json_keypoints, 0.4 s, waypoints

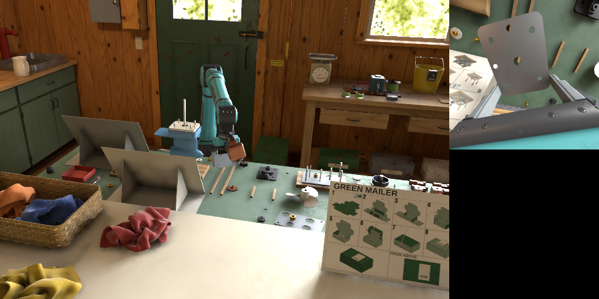R 793 292 179, 0 2 -100, -47 89 2, 102. Base. Camera 2351 628 967, -89 -20 -41, -22 97 2
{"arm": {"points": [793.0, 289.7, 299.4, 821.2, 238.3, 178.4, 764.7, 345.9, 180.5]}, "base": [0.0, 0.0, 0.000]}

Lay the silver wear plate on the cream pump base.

{"arm": {"points": [768.6, 230.0, 398.0, 768.0, 174.8, 277.4, 766.6, 287.6, 278.6]}, "base": [0.0, 0.1, 0.000]}
